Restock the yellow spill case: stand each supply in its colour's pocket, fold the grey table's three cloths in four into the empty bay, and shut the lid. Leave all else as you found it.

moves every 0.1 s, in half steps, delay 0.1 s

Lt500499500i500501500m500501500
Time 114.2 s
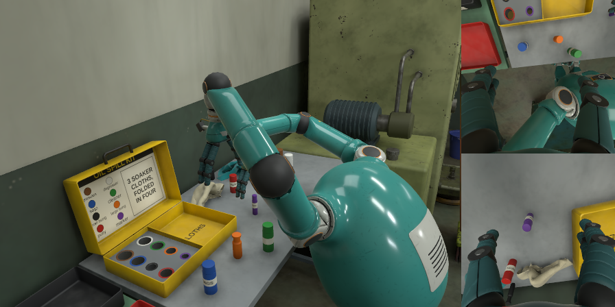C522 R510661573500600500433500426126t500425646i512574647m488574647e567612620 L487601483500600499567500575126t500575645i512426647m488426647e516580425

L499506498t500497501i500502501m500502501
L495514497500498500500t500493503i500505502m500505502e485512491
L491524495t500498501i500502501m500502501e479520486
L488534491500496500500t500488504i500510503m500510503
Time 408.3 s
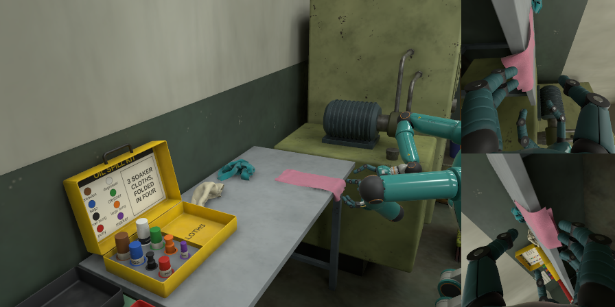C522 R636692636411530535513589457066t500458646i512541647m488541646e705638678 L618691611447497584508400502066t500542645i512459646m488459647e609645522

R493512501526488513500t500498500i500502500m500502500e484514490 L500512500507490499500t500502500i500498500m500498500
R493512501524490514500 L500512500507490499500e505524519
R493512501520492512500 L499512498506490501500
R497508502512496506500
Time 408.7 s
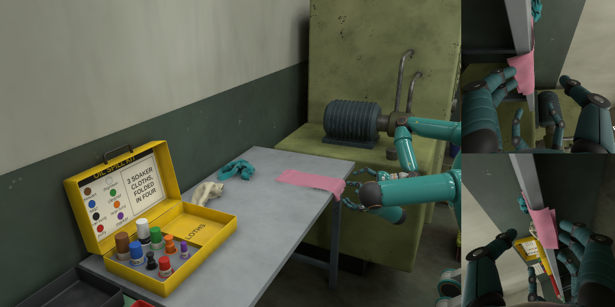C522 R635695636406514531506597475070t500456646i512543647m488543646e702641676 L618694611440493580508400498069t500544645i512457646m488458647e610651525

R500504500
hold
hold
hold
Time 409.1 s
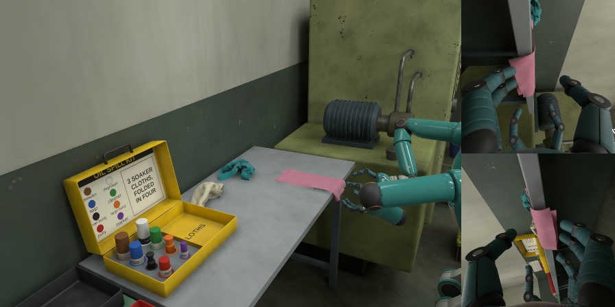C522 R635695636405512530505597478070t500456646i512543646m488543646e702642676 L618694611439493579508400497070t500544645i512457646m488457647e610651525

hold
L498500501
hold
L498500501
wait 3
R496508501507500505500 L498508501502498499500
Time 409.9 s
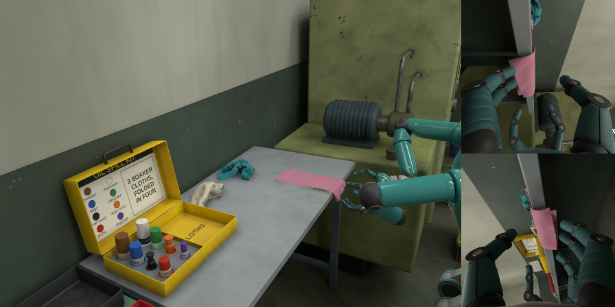C522 R635695636406512530505597478070t500456646i512543647m488543646e702642676 L617694611439493579508400497070t500544645i512457646m488457647e610651526

R491514502513500510500 L498514501504494499500
R490516500516500510500e493538491 L498516501504494499500
R492514499516500510500e503544498 L496514501504494499500
R494514502516500510500e510546500 L494514502504494499500
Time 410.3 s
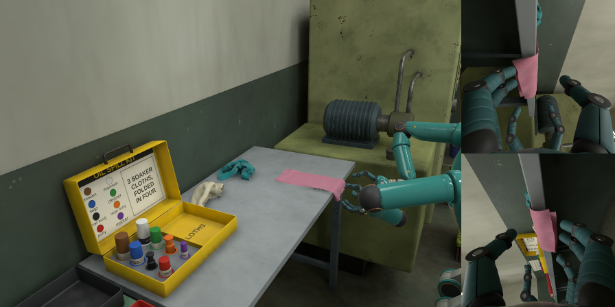C522 R633698636405503531499599488070t500456646i512543646m488543646e701649674 L617697611436491576508400495070t500544645i512457646m488457647e611656527

R491512502516500510500e512544499 L495514504506494501500
R493514501516500510500e508538497 L497514502504492502500
R494512502515500509500e506532495 L497512502503494500500
R496508501511500507500e507524499 L497508502502496499500
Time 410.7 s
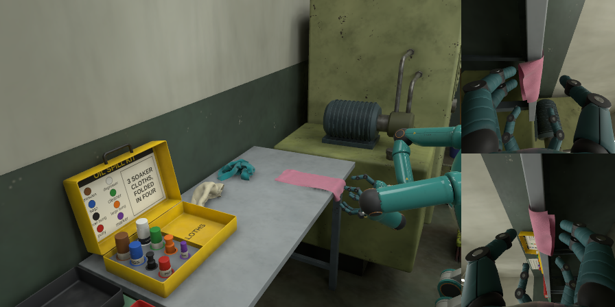C522 R631700636405492531491600500070t500456646i512543646m488543646e702658674 L616700612432489573509401492070t500544645i512457646m488457647e613660529

R497504500507500505500e507518499 L496506501
L498504501500498500500
L500500500
hold
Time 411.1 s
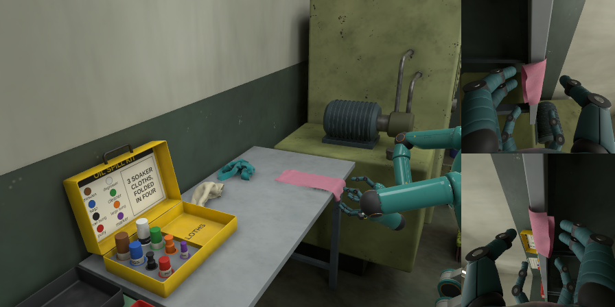C522 R631701637406488531488599504070t500456646i512543646m488543646e703660673 L615701612431488571508401492070t500544645i512457646m488457647e613661530

hold
R497500502 L498500504
R491500505 L495500507
R484500505 L489500511
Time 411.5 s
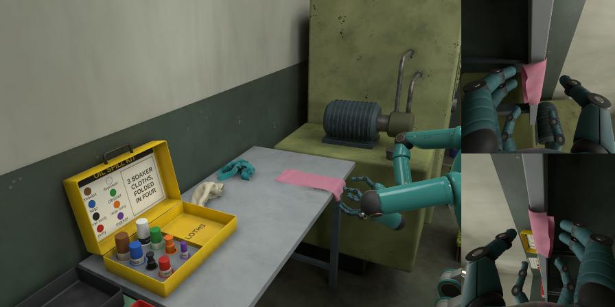C522 R630701637406488531488599504070t500456646i512543646m488543646e703660673 L615701613431488571508401492070t500544645i512457646m488457647e613661530

R478500507 L482500516
R475500510 L481500521
R473500511 L482500519
R475500510 L482500519
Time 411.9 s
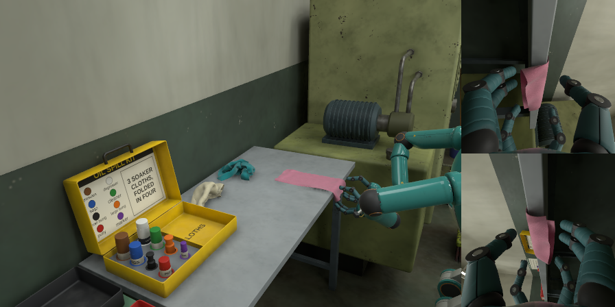C522 R624701639406488531488599504070t500456646i512543646m488543646e702659673 L610701617431488571508401492070t500544645i512457646m488457647e613661531

R475498510t500501500i500499500m500499500 L482500519t500499500i500501500m500501500
R481498508t500504500i500497500m500497500 L487498516e500492510
R489496506t500503500 L492496509t500497500i500503500m500503500e499492508
R497494502t500507499i500494500m500494500 L495496504t500494500i500505500m500505500e500494503
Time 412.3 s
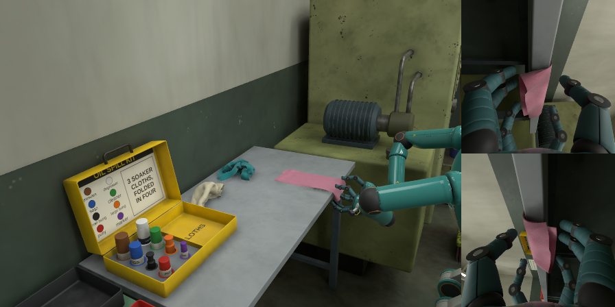C522 R620701641406488531488599504066t500459646i512541647m488541646e702658673 L608701620431488571508401492068t500543645i512458646m488458647e613659533

R498494501t500502500i500497500m500497500 L498494501t500497500i500503500m500503500
R499494498t500507499i500495500m500495500 L500492500t500493500i500505500m500505500
R500496500t500500501i500499500m500499500 L500494500t500486498i500511499m500511499
R502494499t500504500i500497500m500497500 L500494500t500497500i500503500m500503500
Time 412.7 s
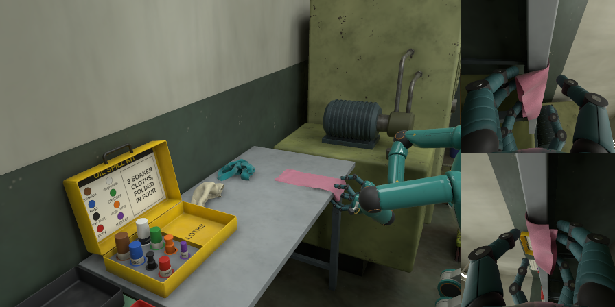C522 R620699641406488531488599504056t500464645i512537647m488537647e702657673 L607700620431488571508401492052t500534645i512465646m488465646e613658532

R503494498t500500501i500499500m500499500 L502496499t500492499i500507499m500507499
R503494498t500505499i500497500m500497500 L505496496t500505501i500498501m500498501
R506494498t500502500i500497500m500497500 L506494495t500502500i500500501m500500501
R509496495t500505499i500496500m500496500 L509494495m500499500
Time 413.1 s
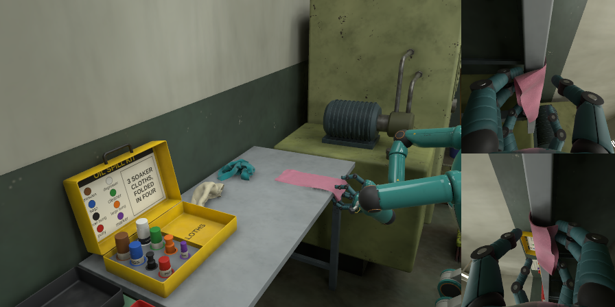C522 R621698640406488531488599504050t500467645i512534647m488534647e702657673 L609698619431488571508401492049t500533645i512467647m488467647e613658532

R509496493t500511498i500492499m500492499 L509496495
R508496494t500502500i500498500m500498500 L506496495t500495499i500504499m500504499
R506494498t500507499i500493499m500493499 L506496495t500497500m500503500
R503494498t500497501i500499500m500499500 L506494498t500495500i500506499m500505500
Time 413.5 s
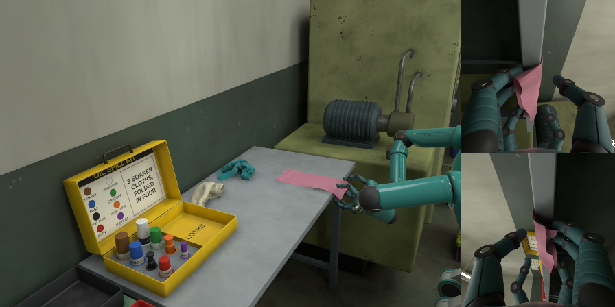C522 R623697639406488531488599504037t500474645i512528646m488528646e702657674 L610697618431488571508401492043t500530645i512470646m488470646e613658532

R503492498t500499501i500498501m500497501 L504492499t500486497i500512498m500511498
R502492499t500502500i500499500m500499500e496490501 L500492500t500498500i500501500m500502500
R500492500t500502500i500497500m500498500 L500492500t500491498i500507499m500508499
R500492500t500505499i500496499m500496499 L500492500t500504502i500498501m500498501
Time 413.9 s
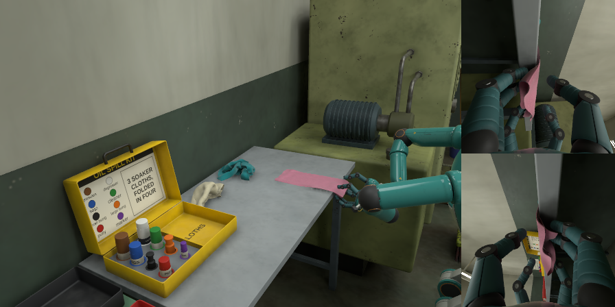C522 R623695639406488531488599504036t500474645i512527646m488527646e702655674 L610696618431489571508401492030t500523644i512476646m488476646e612657531

R500492500t500512497i500490498m500490498 L500492500t500496500i500503500m500503500
R500494500t500501500i500499500m500499500 L500494500t500502502i500500501m500500501
R500494500t500508498i500493499m500494499 L500494500t500495499i500504499m500504499
R500494500t500497502i500500501m500500501 L500492500t500500501i500502501m500502501
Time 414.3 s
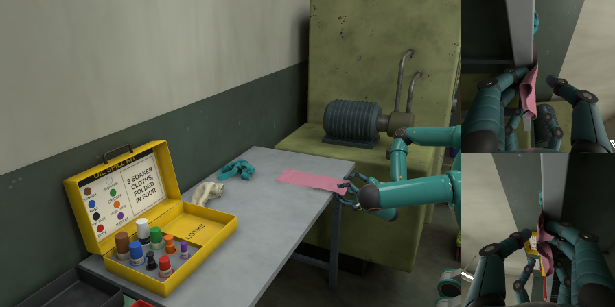C522 R623694639406488531488599504024t500480644i512521646m488521646e702654674 L611694618431488571508401492026t500522645i512478646m488478646e612656531

R500494500t500504500i500497500m500497500 L502494499t500493498i500505499m500505499
Rt500496502i500501501m500501501 Lt500502501i500500501m500500501
R500498500i500501501 L500500500t500502501
Rt500497501i500501501m500500501 Li500499501
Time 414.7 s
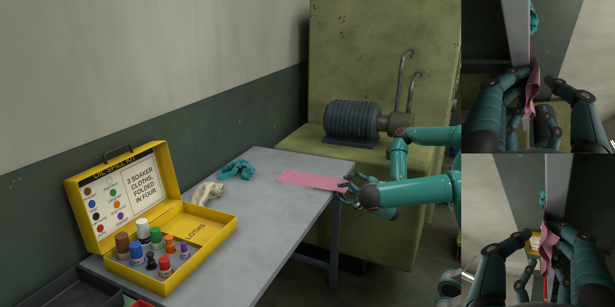C522 R623693639406488531488599504024t500480645i512520646m488520646e702654674 L611693618431488571508401492023t500520645i512480646m488480646e612655531

L500498500
R502498499
hold
hold
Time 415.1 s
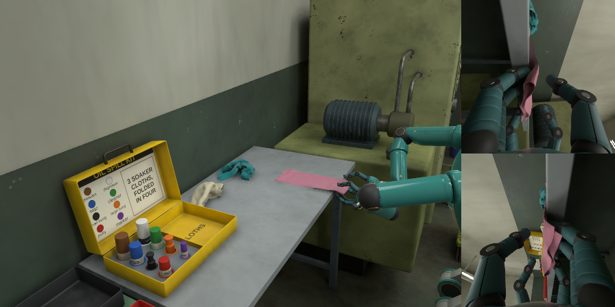C522 R623693639406488531488599504024t500479645i512520647m488520647e702653675 L611693618431488571508401492024t500521645i512480647m488480647e612655531

hold
Rt500505500i500495500m500494500 Lt500495500i500505500m500505500
hold
Rt500505500i500494500m500494500 Lt500495500i500506500m500506500
Rt500505500i500494500m500494500 Lt500495500i500506500m500506500
Rt500505500i500494500m500494500 Lt500495500i500506500m500506500
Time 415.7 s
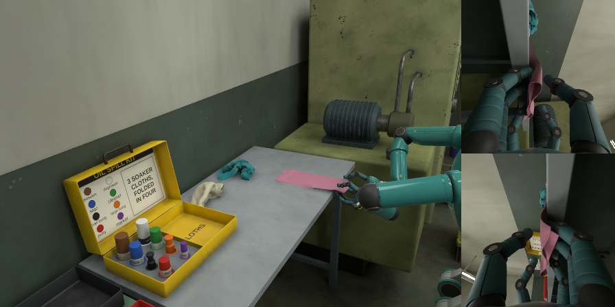C522 R623693639406488531488599504014t500484645i512515647m488514647e702653675 L611693618431488571508401492014t500516646i512485647m488485647e612655531

Rt500505500i500494500m500494500 Lt500495500i500506500m500506500
Rt500505500i500494500m500494500 Lt500495500i500506500m500506500
Rt500505500i500494500m500494500 Lt500495500i500506500m500506500
Rt500505500i500494499m500494499 Lt500495500i500506500m500506500
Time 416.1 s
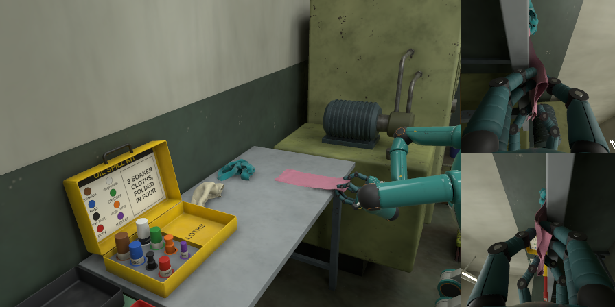C522 R623693639406488531488599504000t500490646i512508647m488507648e702653675 L611693618431488571508401492000t500510646i512493647m488492647e612655531

Rt500506500i500493499m500493499 Lt500494499i500507499m500507499
Rt500503499i500496499m500496499 Lt500497499i500505499m500505499
Rt500516492i500486494m500486494 Lt500485493i500513494m500513494
Rt500528483i500476487m500477487 Lt500473484i500522488m500522488
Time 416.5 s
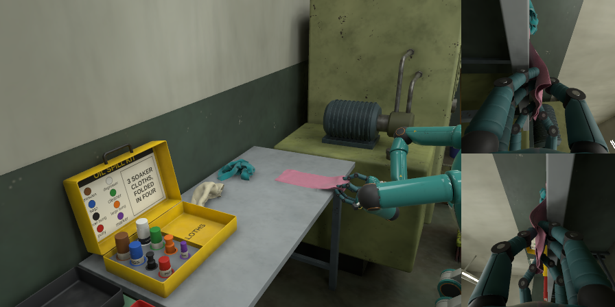C522 R623693639406488531488599504000t500491647i512508648m488506648e702653675 L611693618431488571508401492000t500510647i512494648m488494648e612655531

Rt500535476i500470482m500470482 Lt500465476i500529482m500528482
Rt500533477i500472483m500472483 Lm500528483
Rt500532478 Lt500466477
Lm500527484
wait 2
R501494502499500498500 L499494498
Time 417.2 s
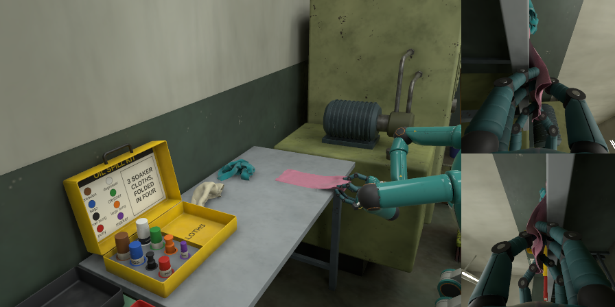C522 R623693638406488531488599504000t500494645i512504647m488504647e702653674 L611693618431488571508401492000t500509646i512494648m488495647e612655531

R501486502 L499486498499500498500
R500474500499498496500 L502474499498500497500e494474499
R502466499499498493500 L502464499495498494500
R504460499498500491500 L503458500495498494500
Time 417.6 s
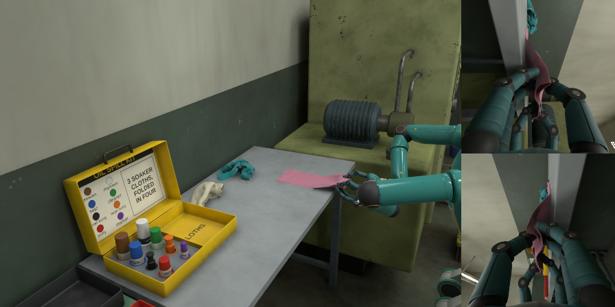C522 R623688638405491530492600503000t500494645i512504647m488504647e703649676 L611688618430492571506400494000t500509646i512494648m488495647e611650530

R503458498497500492500e506454511 L503458500495498494500
R500456497497498492500 L502458499493500495500
R500454500497498492500 L500454500493500495500
R498456501495500491500 L498456501494498492500
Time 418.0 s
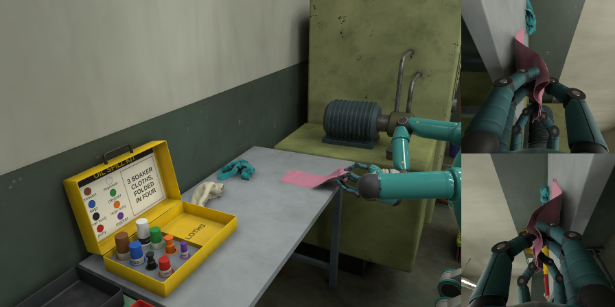C522 R624678638404498529498600500000t500494645i512504647m488504647e705639679 L611679618430498571501400499000t500508646i512494648m488496647e610642528

R497456502496500488500 L497456502491498489500
R497456502492500486500 L497456502492500486500
R495456504490500485500 L494454502492500486500e499446483
R492456503490500485500 L492456503490500485500e501444482
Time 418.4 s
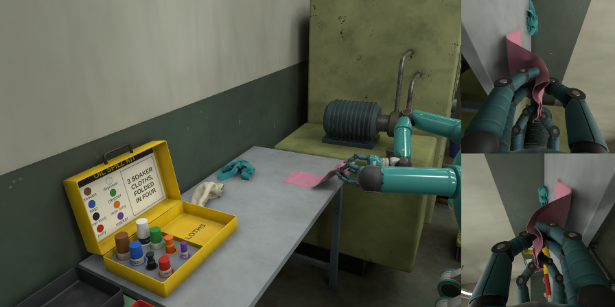C522 R623669638405509529508600495000t500494645i512504647m488504647e709629680 L610669619429509570492400505000t500508646i512494648m488495647e609632525

R494456505490500485500 L494456505490500485500e502446483
R494456505490498485500 L492456503490500485500
R494454505490500485500 L492454503490500485500
R494452505490500485500e522444495 L494450505490500485500e504472486
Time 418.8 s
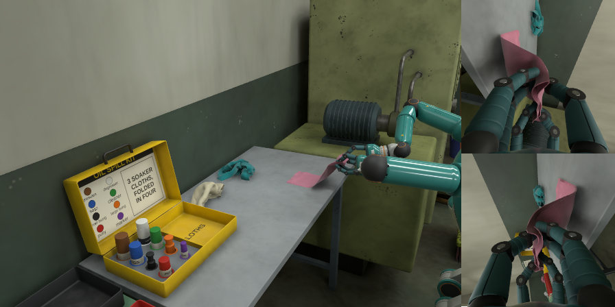C522 R621658639407524528521597487000t500494645i512504647m488503647e714618681 L609658620431524569479403513000t500508646i512494648m488495647e610621521

R492454506490500485500 L492454503490500485500
R492456506490500485500 L492458503490500485500
R494456505490500485500 L491454505492500486500e517438489
R495456504492500486500 L492454503492500486500
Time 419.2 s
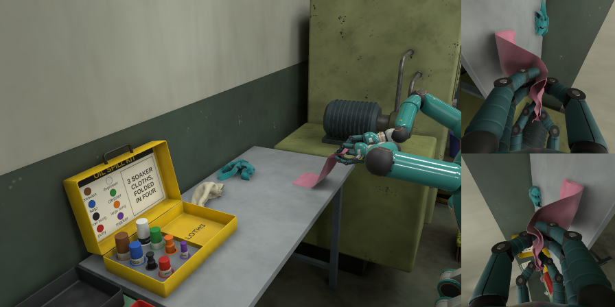C522 R619649640410535526530593481000t500494645i512504647m488503647e719607680 L607650621434535567470407519000t500508645i512494648m488495647e612612518

R495454504492500486500 L494452502492500486500
R494456505492500486500 L494456502492500486500
R495454504492500486500 L494452502492500486500
R495454504492500486500 L494454502492500486500
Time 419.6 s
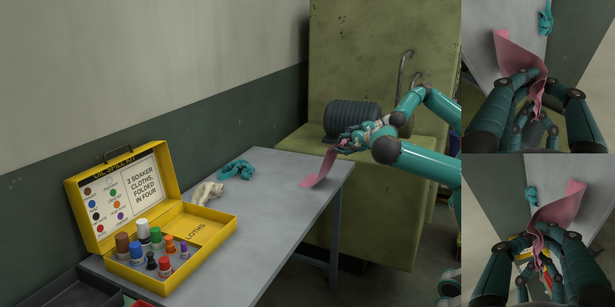C522 R618640641414545523540588475000t500494645i512504647m488503647e722600678 L606640622439546564460412525000t500508645i512494648m488495647e615604515

R495454504492500486500 L494454502492500486500
R498456504492500486500 L496456501492500486500
R498456501492500486500 L497454500492500486500
R502454499493500488500e507472487 L502454499493500488500
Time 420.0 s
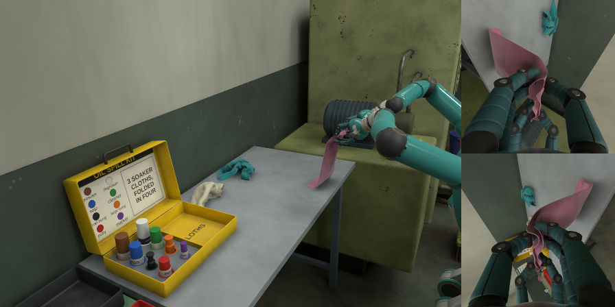C522 R618629641420556519550581469000t500494645i512504647m488503647e724594676 L605629622445557561450419531000t500508645i512494648m488495647e617598515

R506454498493500488500e509472485 L505454496493500488500
R512452493493500488500 L511450491493500488500
R520450489494500489500i500474485 L518450488494500489500e518470496
R523446487493500491500 L523444484493500491500
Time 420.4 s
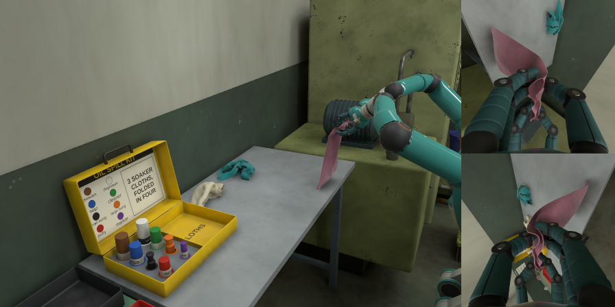C522 R620619640424563517556576466000t500494645i512504647m488503647e726588673 L608620621450564558444424534000t500507645i512494648m488495647e620593515

R526448485493500491500 L525446483493500491500
R526452485494500489500e499490493 L526450485494500489500
R528452483494500489500e495494494 L525452483494500489500
R528458483494500489500e495498497 L528460480495500491500
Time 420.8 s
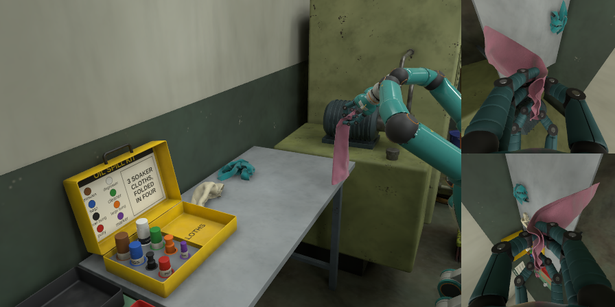C522 R626608636429569513561569462000t500494645i512504647m488503647e727586671 L614608617455570555439431538000t500507645i512494648m488495647e624587515

R532466482497500492500e495500497 L532468480494500492500
R535474480498500494500 L534472478495500494500
R537480479496502495500 L535478477496500495500
R537482479496500495500e507494499 L537482476498500497500
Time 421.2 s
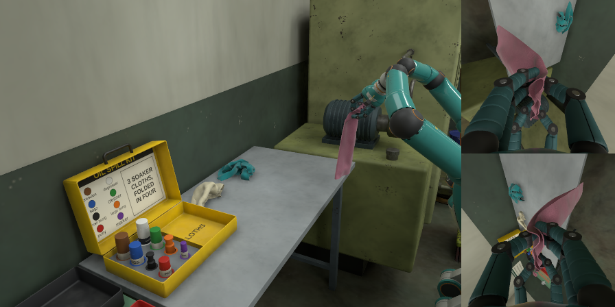C522 R634602631433573511564565460000t500494645i512504647m488503647e727585670 L621602612458574552435435540000t500507645i512494648m488495647e626584514

R537484479e501502502 L537484476498500497500e499500498
R537488479499500496500 L535488477498500494500
R534490481498502494500 L532492480
R526490485 L525488483499500498500
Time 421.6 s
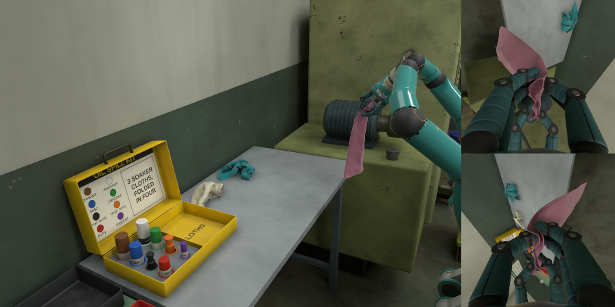C522 R642599627435575510566562459000t500494645i512504647m488503647e728584670 L629600607461576552434438541000t500507645i512494648m488495647e627583513

R517494489499500498500e498502501 L516492488499500498500
R508496497e495506504 L506498495
L499500498499498498500
hold
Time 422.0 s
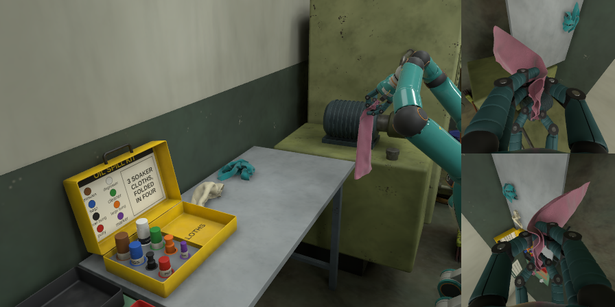C522 R644598625436576510567562458000t500494645i512504647m488503647e728584670 L632598606461577551433439542000t500507645i512494648m488495647e628582513

L499500498500500500500
hold
hold
hold
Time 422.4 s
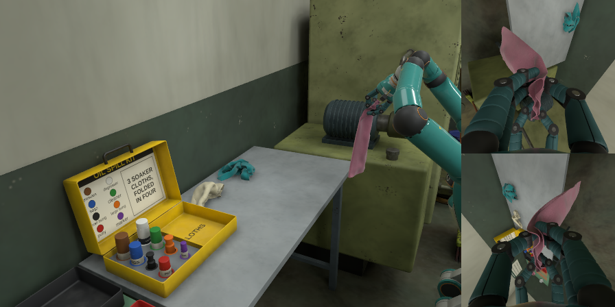C522 R644598625436576510567562458000t500494645i512504647m488503647e728584670 L632598606461577551433439542000t500507645i512494648m488495647e628582513

hold
hold
hold
hold
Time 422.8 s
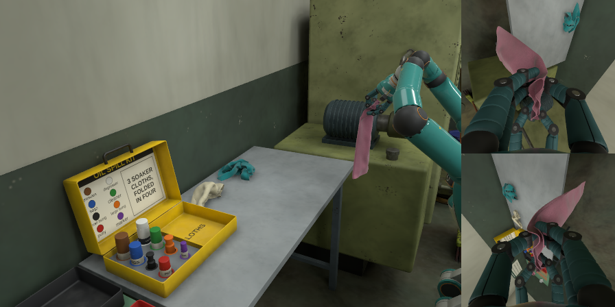C522 R644598625436576510567562458000t500494645i512504647m488503647e728584670 L632598606461577551433439542000t500507645i512494648m488495647e628582513

hold
hold
hold
hold
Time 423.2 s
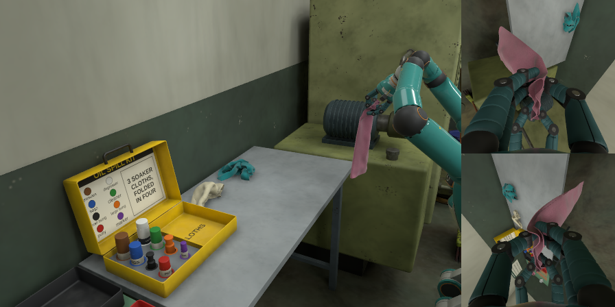C522 R644598625436576510567562458000t500494645i512504647m488503647e728584670 L632598606461577551433439542000t500507645i512494648m488495647e628582513

hold
hold
hold
hold
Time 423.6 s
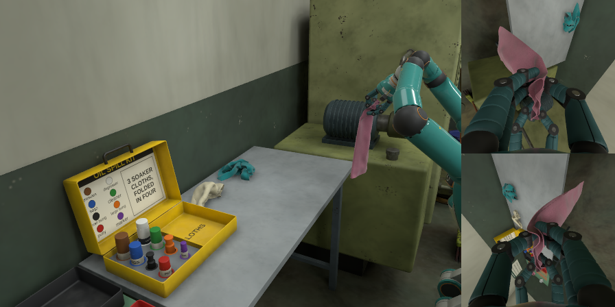C522 R644598625436576510567562458000t500494645i512504647m488503647e728584670 L632598606461577551433439542000t500507645i512494648m488495647e628582513

hold
hold
hold
hold
hold
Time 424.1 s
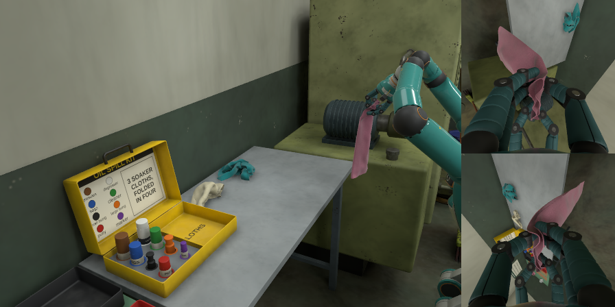C522 R644598625436576510567562458000t500494645i512504647m488503647e728584670 L632598606461577551433439542000t500507645i512494648m488495647e628582513

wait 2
B501501500
B502502500
B503504500
R498502501 B504507500
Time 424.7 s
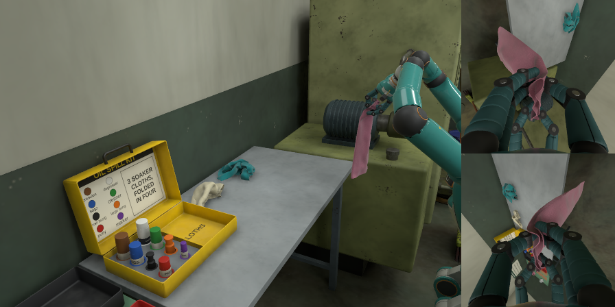C522 R643598625436576510567562458000t500494645i512504647m488503647e726584670 L631598606461577551433439542000t500507645i512494648m488495647e626582512

L497500500 B505510500
B507512500
B508513500
B509515500
